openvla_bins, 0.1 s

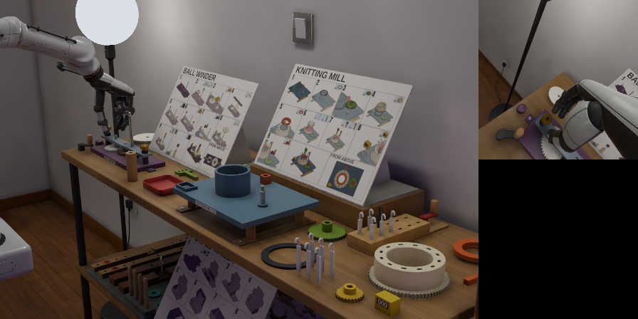R -414 -111 2258, 2 96 29, 64 -23 73, 38, tips 22 36 177, 34 95 178, 9 95 178, -14 57 94, -30 56 84. Base. Camera 638, -2 -95 -30

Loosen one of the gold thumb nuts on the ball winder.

116 127 129 128 128 128 66 129 127 128 128 128 128 128 128 128 128 128 128 128 128 128 128 128 128
